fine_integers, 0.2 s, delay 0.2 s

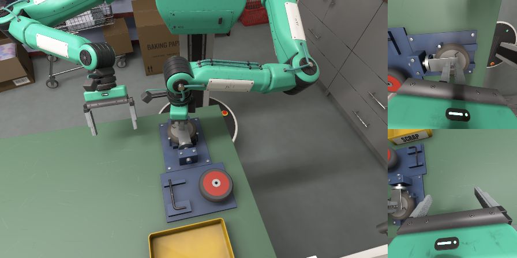R 552 -286 113, 57 9 -82, 16 -99 0, 110. L 520 -85 78, -1 1 -100, -100 8 1, 12. Base. Camera 982 -71 673, -60 3 -80, 5 100 1
55248,-28561,11329,-29409,-2439,-9264,10956,51995,-8545,7809,21266,-23035,-206,1172,0,0,0

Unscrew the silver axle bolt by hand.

55294,-28641,11275,-29404,-2436,-9262,11000,51990,-8735,7709,21360,-22971,-125,2672,-12,-9,-1
